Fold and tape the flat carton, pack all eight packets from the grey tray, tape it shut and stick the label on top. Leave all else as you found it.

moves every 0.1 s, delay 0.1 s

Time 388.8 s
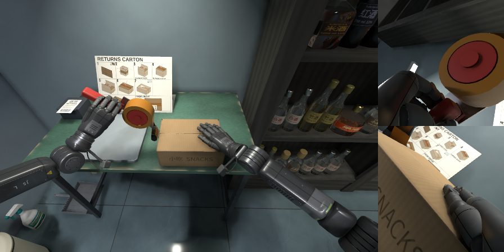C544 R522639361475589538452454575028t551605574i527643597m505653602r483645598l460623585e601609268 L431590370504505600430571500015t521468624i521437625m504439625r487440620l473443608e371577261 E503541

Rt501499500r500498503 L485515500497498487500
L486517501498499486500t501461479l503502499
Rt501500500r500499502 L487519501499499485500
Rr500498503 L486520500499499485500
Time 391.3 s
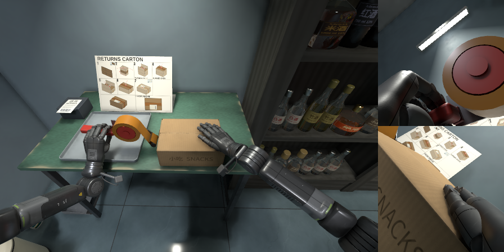C544 R522639360475589538452454575028t550606574i526643597m504653602r482645597l460623585e601609268 L417621370507504600497600496016t515470624i520440625m504439625r487437621l474437608e384599266 E503541

Rt501499501
L501499500
hold
Ri500496504r500498503
hold
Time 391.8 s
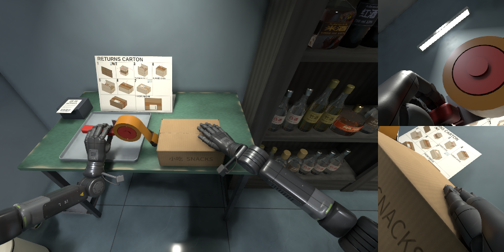C544 R522639360475589538452454575028t550606574i527644597m504653602r482645597l460623585e601609268 L417620370507504600497600496016t514470624i520440625m504439625r487437621l474437608e384599266 E503541

L503499500
L504499500
Rr500498502 L504498500
L504498501
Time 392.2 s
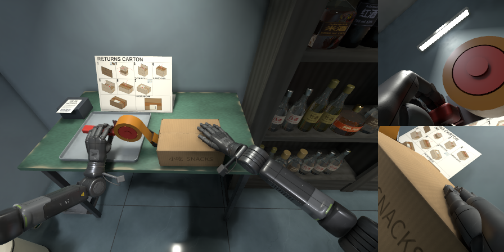C544 R522639361475589538452454575028t550605574i527643597m504653602r482645598l460623585e601609268 L418621370507504600497600496016t514470624i520440625m504439625r487437621l474437608e384599266 E503541

Rr500498501 L504498501
Rr500499501 L504499500
Rm501495506r500497502 L504499500
L504499500
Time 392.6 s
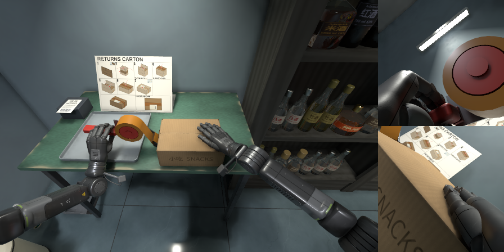C544 R522639360475589538452455575028t550605574i527644597m504653602r482645597l460623585e601609268 L419621370507504600497600496016t514471624i520440624m504439625r487437621l474437608e384600266 E503541

L504498500t506457478i500513495l500504499
Rr500498502 L504498500
Rm501495505r500499501
hold
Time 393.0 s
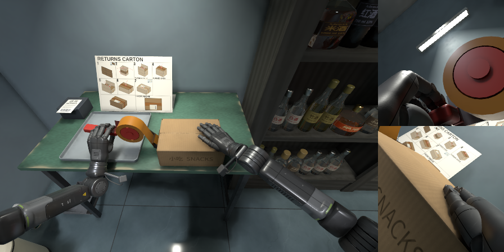C544 R523639361475589538452454575028t550605574i527643597m504654602r482644597l460623585e601609268 L420620370507504600497600496016t513471624i521441624m504438625r487436621l473436608e385600266 E503541

hold
Rr500499501
Rr500500501 L503498500
L504497500500500498500t508457478
Rt501500500r500499502 L504496500
Rm501495506r501497504 L503496500500501497500
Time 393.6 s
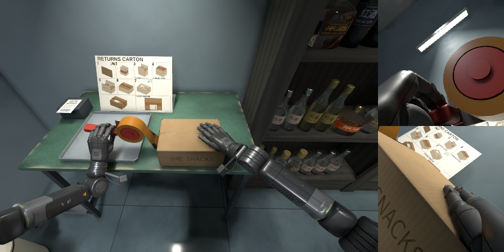C544 R523639360475589538452455575028t550605574i527644597m504654602r482645597l460623585e601609268 L420620370506504600497600496016t513471624i521441624m504438625r487436621l473436608e385600266 E503541

L503497500
Rt501499500 L503497500500500497500
Rt499500500m501495505 L504497500t510456478i499511496l499505499
Rt501499501m501496505 L504496500500500497500
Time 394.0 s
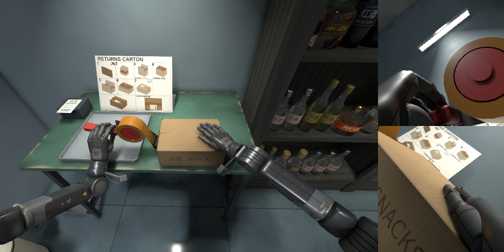C544 R523639360475589538452454575028t551606574i527644597m504654602r482645597l460623585e601609268 L421619370507504600498600496016t513471624i521441624m504438625r487436621l474435608e385600266 E503541

Rt501499501
L503497500499501497500
Rm501492508
Rm500495505r500498502
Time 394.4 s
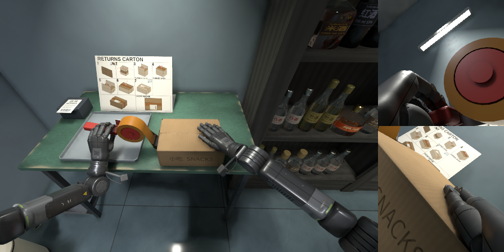C544 R523639361475589538452454575028t550606574i527643597m505654602r483645597l460623585e601609268 L421619370507504600499600496017t512472625i520442624m504439625r487436621l473435609e384599266 E503541

R502511498m500492508 Lt512455477i500509497
Rm500495504r500498502
Rm500496504
L502498500500500497500
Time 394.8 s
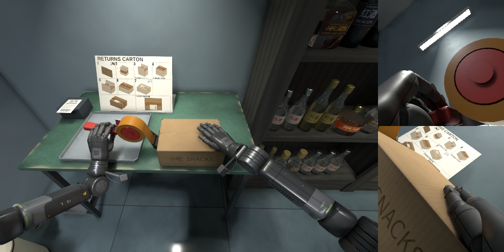C544 R523639361475589538452454575028t549605574i527643597m504653602r483645597l460623585e601609268 L421619370507504600499600496017t512472625i521442624m504439625r487436621l473435609e384599266 E503541

Rm501495505 L502497500499500496500
L501497500499500495500
L501497501t513455477
Rt501500500m500495505 L502497501499500496500
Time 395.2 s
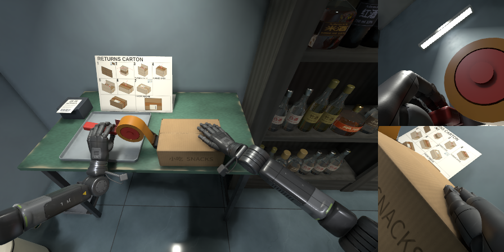C544 R523639361475589538452455575028t550605574i527643597m505653602r483645597l460623585e601609268 L421618370506505600501600495017t512472625i521442624m504439625r488435621l473434609e384599265 E503541

Rm500494506 L502497501499499496500
Rr500497503 L501497500499499495500
Rt501499500 L501497500499499495500
Rm501494507 L502497500499500495500
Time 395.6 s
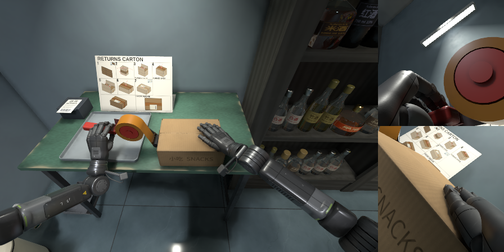C544 R523639361475589538452454575028t550606574i527643597m504653602r482645597l460623585e601609268 L420618370505506600505600494017t513472625i521442624m504438625r488436621l473435609e384599265 E503541

L502497501498500496500t514455476l499506499
Rt501500501 L502497501498500496500
Rt502500501m500495506 L501496500499499495500
hold
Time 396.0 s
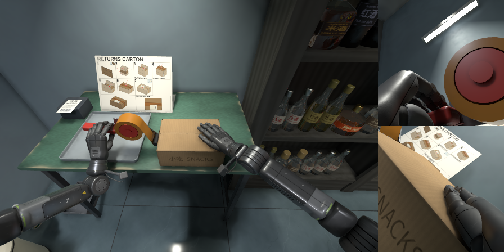C544 R523639361475589538452454575028t549606574i527643597m505653602r483645597l460623585e601609268 L420618370505508600507599492017t513472625i521442624m504438625r488436621l473435609e383599265 E503541

Rt501499501r500498503
Rm501496505
Ri501497504m501495505
Rm501494506r500498502
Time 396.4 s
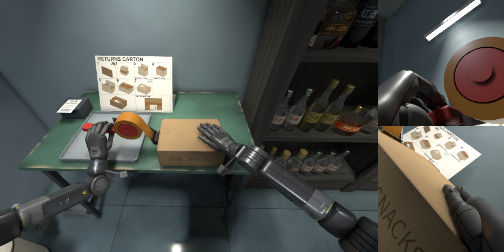C544 R523639360475589538452454575028t551606574i526643597m504654602r482645597l460623585e601609268 L419617370504508600509599492017t513472625i521442624m504439625r488436621l473435609e383599265 E503541

Rm501493507 L503498501
Rt503498501i500496504m501495504 L502497501
Ri500495504m501495505 L501495501
Ri500496504 L501494500t515455476i499510496
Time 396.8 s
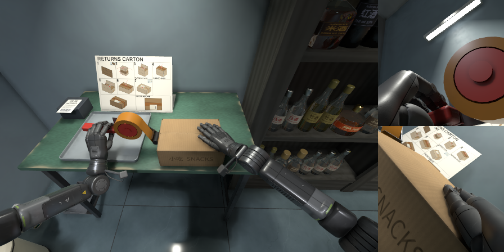C544 R523639361475589538452454575028t551605574i527643597m505653602r482645597l460623585e601609268 L419617370504508600509599492017t513472625i521442624m504439625r488436621l473435609e383599265 E503541

Rt502499500i500497503r500498502 L501495500
Rt501500500m500495505
Rt501500500
Rt500500501
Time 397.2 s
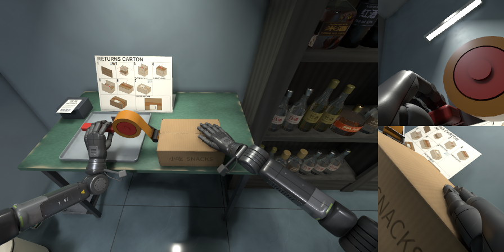C544 R523639361475589538452455575028t551605574i527643597m505653602r482645597l460623585e601609268 L419616370504508600509599492017t515471625i521441624m504439625r488436621l473436608e383598264 E503541

Rm500495506
Rm500494506
L502497500
Rt500499500m500495506 L502496500
Rt501499500m501494507 L501495500
Rt500499500r500498503
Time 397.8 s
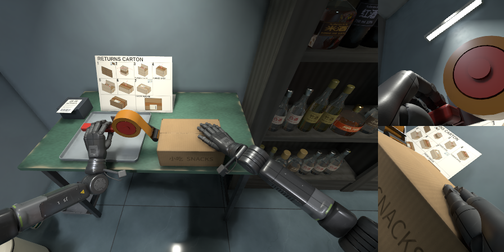C544 R523639361475589538452455575028t550606574i527644597m504654602r482645597l460623585e601609268 L418616370504508600509599492016t515471625i521441624m504439625r488437621l473437608e382598264 E503541

Rt503499501m500494506 L501496501i499514495r500505498l499504500
Rt501500501r500497503 Lt506460478i499520492m500513493r500505498l500500501
Rr500498502 L500498500t503462479i499523491m500514493
Rt500499500 Lt502463479l500500501
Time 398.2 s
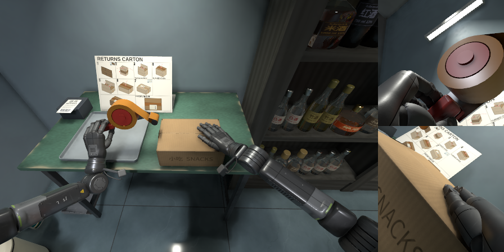C544 R522639361475589538452455575028t551605574i527643597m504653602r482645598l460623585e601609268 L418615370505508600510599492014t524465623i520435626m504438626r488441620l472441608e382598264 E503541

Rr500497503
Rt501499500 L502496500500500500500t501463480r501502500
Rt502499501i500497504r500497503 L505490500502501502500l500502500
Rt503499501 L508485500503501504500t500463480
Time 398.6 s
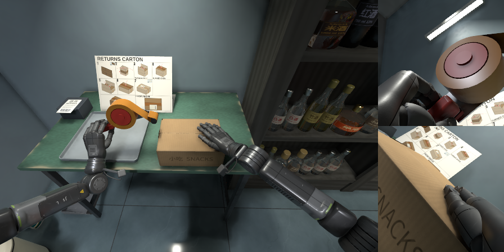C544 R522639361475589538452455575028t549605574i527643597m505653602r482645597l460623585e601609268 L418615370505508600510599492014t522466623i518435626m503439625r488442619l472441609e382598264 E503541

Rt501500501m500495506 L509482500503501505500
L509482500503501505500
L509482500504501505500t500462480r500504499l500499500
Rt500499500r501498503 L508484500504501505500
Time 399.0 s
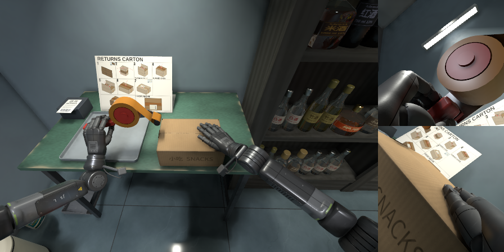C544 R522639360475589538452454575028t551605574i527644597m504654602r482645597l460623585e601609268 L421608370506504600502600496014t520466623i518436625m503439625r488441620l473442609e381596264 E503541

Rt501499500m501495505 L505489501502500507500
L503495501501500509500t500461479i502521492l500501500
Rt500500501i500497503 L501499500501500509500
Rt499500500m500495506 L501499500501500509500
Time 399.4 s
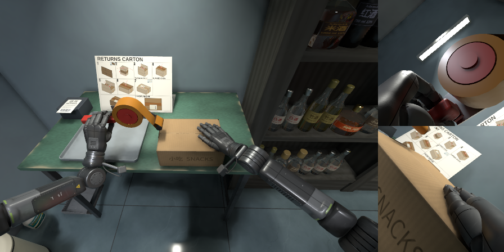C544 R522639361475589538452454575028t550605574i527644597m505653602r483645597l460623585e601609268 L423604370506501600492600499015t518468624i519437625m503439625r488440621l472441609e380594265 E503541

L501498500500500509500i500518493
Rt500500501 L501498500500501510500
Rt500500501m500496504 L501498500500501510500
Rr500498502 L501498500501500508500
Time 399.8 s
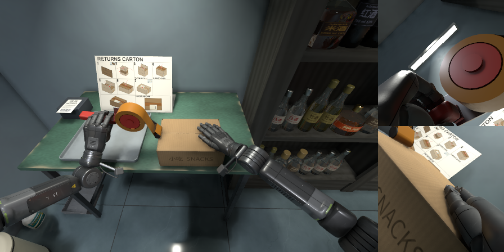C544 R522639361475589538452455575028t549606574i527644597m504654602r482645597l460623585e601609268 L423604370506501600477597500016t517469624i520439625m503439625r488439621l472440610e378591264 E503541

Rt501499500 L502499501500500504500
Rt502498501m501494506
Rt503498501 Lt500459479
Ri500496503 L502500500500500500500
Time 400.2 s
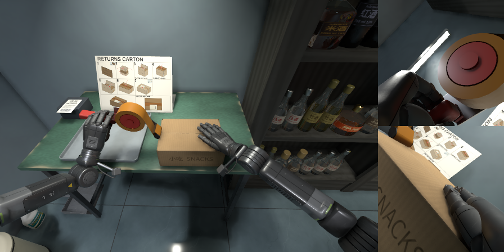C544 R523639361475589538452455575028t550606574i527644596m504654602r482645597l460623585e601609268 L423604370506501600470595501015t518469624i520438625m503439625r488440621l472442609e377590264 E503541

hold
L501499500500500503500
Rt502499500i500498503r500497502 L502497500499500507500
Rt501499500i500499502 L503496500499500510500t499460479i501519493m502513494r501505498
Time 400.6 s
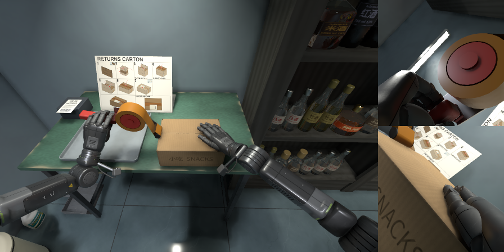C544 R523639361475589538452455575028t551605574i527643596m505653602r482645597l460623585e601609268 L424604370506501600469595501015t518469624i520438625m503439625r488441621l472442609e377590264 E503541

Rt501500500i500498503 L503497500499500511500
Rt501500500i499496504r500497503 L503498500500500511500
L502497500500500511500t495461479i499521492r500503499l500499500
Rt501499501m500495506 L503497501500500511500
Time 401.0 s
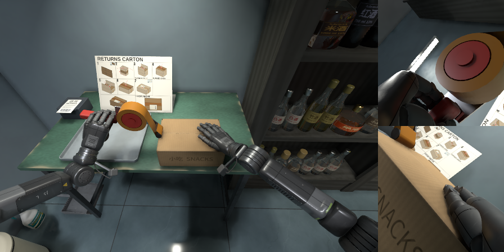C544 R523639361475589538452455575028t550606574i527643597m505653602r482645597l460623585e601609268 L424603370506502600456590500015t521468624i521436626m505440625r488443620l472442609e375587263 E503541

Ri500497504 L503497501500500511500
L502498501500500509500t492461479i499523491m500511494l500501500
hold
Rm500495505r500498503 Lt490463480i501524490m501512494
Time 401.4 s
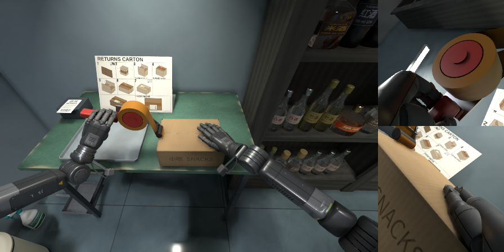C544 R523639361475589538452455575028t550605574i527643597m504654602r482644597l460623585e601609268 L425602370505503600444583501014t522466623i519435626m504440625r488444620l472441609e374584263 E503541

L501499500
Rr501497504 Lt490463480i502525490l500499500
Rr501498503 L503499500500500502500
L507494500501501507500
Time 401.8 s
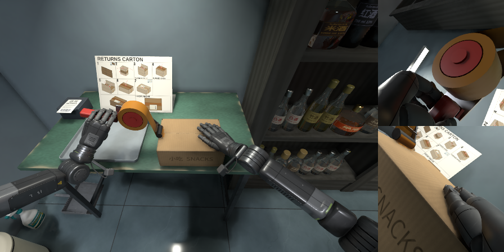C544 R523639361475589538452455575028t550605574i527643597m504653602r482645597l460623585e601609268 L425602370505503600444583501014t522467623i523435626m505440625r488444619l472442609e374584263 E503541

Rr500498503 L512489500501501512500i497524491m500510495r500501500
L513486500501501515500
Rr500498502 L513487500501502515500
Rr500499501 L513486500502502515500
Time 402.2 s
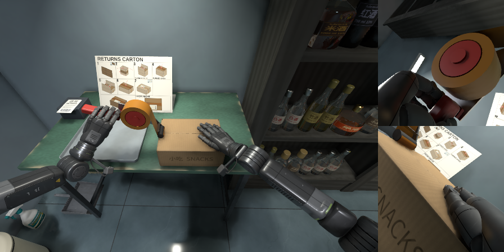C544 R523639361475589538452455575028t550605574i527643597m504653602r482645597l460623585e601609268 L428598370506502600435576502014t523466623i523434626m505440625r488445620l472441609e373582263 E503541

Rt501500500 L514487500502502514500
Rm500495506r500498502 L514488500501502513500
Ri500496504 L517490500500501512500i497526490r500501500l500501500
Rt501499500 L520493500500501509500
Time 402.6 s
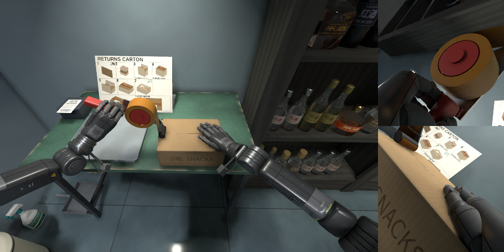C544 R523639361475589538452455575028t550606574i527644597m504654602r482645597l460623585e601609268 L433593370508500600424564506014t523466623i523434626m505440625r488445620l472441609e372578263 E503541

Rm500495505r500498503 L523495500501501507500
L525496500
Rt502500500 L526497500500500504500i501527489r500502499l500499500
Rt502499501m500495506r500498502 L527497500e506506509
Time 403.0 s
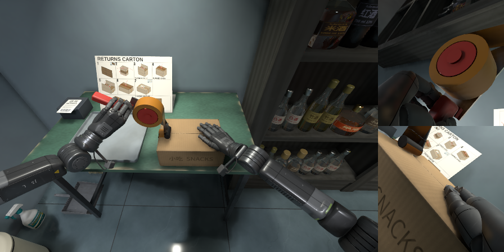C544 R522639361475589538452455575028t549606574i527643597m504654602r482645597l460623585e601609268 L443591369509500600418557507014t522466623i519434626m505440625r488445620l472442609e373580265 E503541

Rt501500501 L527498500
Rt501499501m500494506 L527501500499500503500i494524491m500509496
Rm500496504r501499501 L526502501499500504500
Rr501498502 L527501501500501505500i494525490l500501500
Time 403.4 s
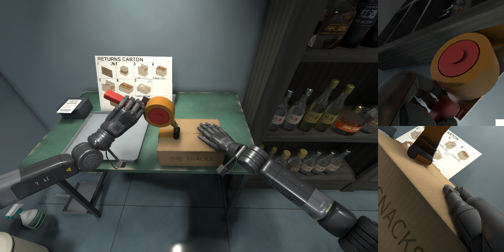C544 R522639361476589538452455575028t551605574i526643597m504654602r482645597l460623585e601609268 L452589369509500600418557507015t523467624i527433626m505440624r488446619l472441609e376583268 E503541

Rt499500500m501494505 L523498500i497528489
Rt499501500r501497502 L514498500500500503500
L505500500
Rm501496505
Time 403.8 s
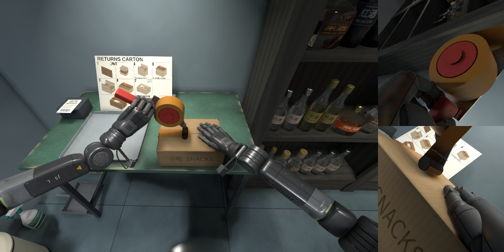C544 R522639361475589538452455575028t550606574i527643597m504653601r482645597l460623585e601609268 L461589369509501600417555507015t521466623i523433626m505440625r488446619l472442609e379587271 E503541

Rt499499500r500498502
Rt501498501i501496505m501496505r500499501
R503502496495500497500t501499500m501494507
R503490493492500494500t502499501e507484512
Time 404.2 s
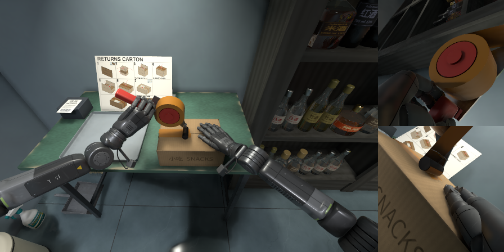C544 R522639361476589538452455575028t549606574i527644596m505654601r483645596l460623585e601609268 L461589369509501600417555507015t521466623i523433626m505440625r488446619l472442609e379587271 E503541

R503482488491500493500t501500500m500494507r500499501
R504479483492500495500t503500500i500497503r500498503
R504483475494500497500t504499500i500501498m500497503r500501501
R505489467i500503496m500503497r500500501
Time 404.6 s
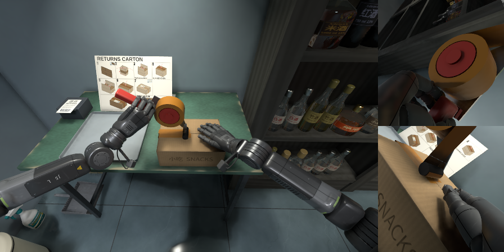C544 R524633354482594528450467580024t553605574i527640601m505648608r483643598l460623585e605603270 L461589369509501600417555507015t521466623i523433626m505440625r488446619l472442609e379587270 E503541

R505497462m500505495r500501499
R505500462i500502498m500505494r500502498 Lt490463480i497529488r501502499l500499500
R504504467r500503497
R503508474 Li496526490m500509496
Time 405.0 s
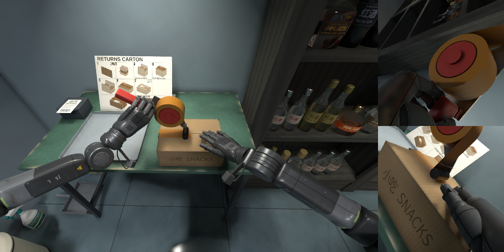C544 R525632342483595527449468580029t555604575i527643597m505652603r483643601l460623585e610604264 L461589369509501600417555507015t521466623i524433626m505440625r488446619l472442609e379587271 E503541

R502514483r500502497
R501518491
R500520496r499500500 Li496529488l500501500
R500521497r500499501
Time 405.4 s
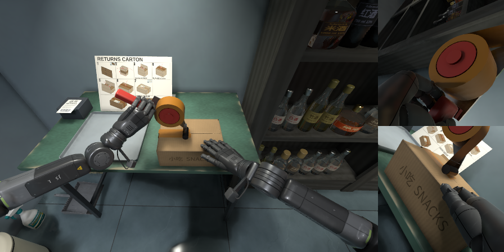C544 R526637334483595528449467580031t555604575i527645595m504655599r483647595l460623585e612607256 L461589369509501600417555507015t520466623i522432626m504440625r489446619l472441609e379587271 E503541

R501520497i500498503m500498503r500498502
R501517497496500498500i500497504m501495507r500498503 Lt493463480m501512495l500499500
Ri501496505m501493509r501496505
Rr501494507
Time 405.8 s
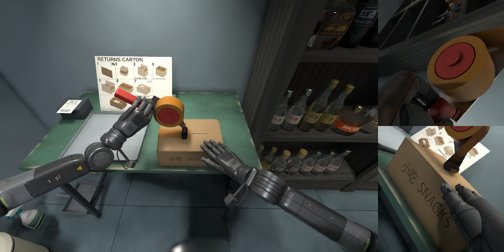C544 R526640334481593531450464578035t555604575i526649590m503659594r482650591l460625582e611608254 L461590369509501600416554507015t517466623i516434625m504438625r488444620l472442609e379587271 E503541

Ri501495507m501494508r501492510l501497504
Ri501491511m502493509r501493509l501496505 L503499501i504529488l500501500
Rm502492510 L513499501500500501500
Ri502492510m502492511r501492509l501495505 L523499501
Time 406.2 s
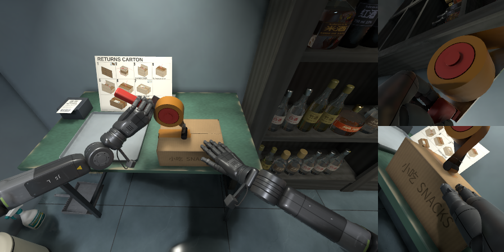C544 R526640334481593532450463578035t555604575i526648591m503659595r482649592l460625583e611608254 L461589369509501600416554507015t517466623i517433626m504438625r488444620l472441609e379587271 E503541

Ri502491510m502491511r501491510l501495505 L528501500499500503500i499528488m501511496
Ri502491511m502488513r502490511 L528501500
R501514497i502490511m502487513l501496505 L527502501500500504500i498527489m500510496l500499500
Ri502489512m503487513r502490511l501496505 L527503501i497526490
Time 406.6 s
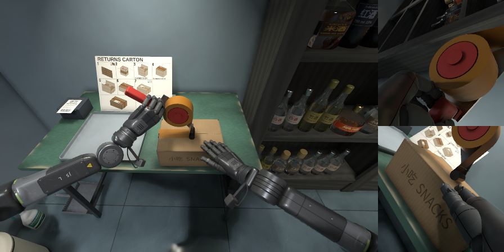C544 R526639335481593532450462578033t555604575i526646593m504657598r482647594l460623585e611608254 L472588369509501600416554507016t519467624i523433626m506439625r488445620l472442609e386593276 E503541

Ri502489512r502489511l501496505 L527502501500500504500
Ri502489511m503489512l501497503 L527502501499500504500i497528488l500501500e513502515
Ri502489511r502490510 L527500501500500504500
Rm502489512r502490510l501498502 L526500501t493463480i502529488
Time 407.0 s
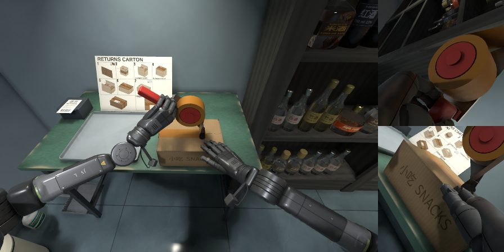C544 R526638335480592533450462578031t555604575i527645595m504655600r482645596l460621587e611608254 L481588369508501600415552507015t517466624i518433626m504439625r488445620l472441609e391596280 E503541

Ri501489511m502488513r502490511 L526499500500501503500
L526498500500500504500i505529488m501512495l500499500
Rm502487513 L525498500500500504500
Ri501489511m502488512r501490510l500499502 L524498500500500505500
